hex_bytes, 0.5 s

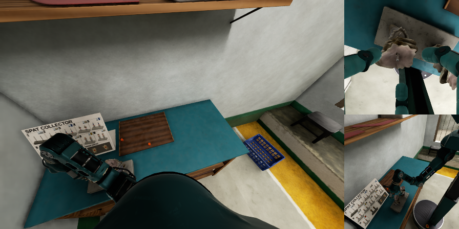R -440 582 160, 0 100 4, 99 0 15, 61, tips 0 -39 153, 34 19 153, -34 19 153. Base. Camera 828, 0 77 64, 100 0 0

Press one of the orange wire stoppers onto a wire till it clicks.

9209C265A83782A8DA96B800800800800800800800800800800800800
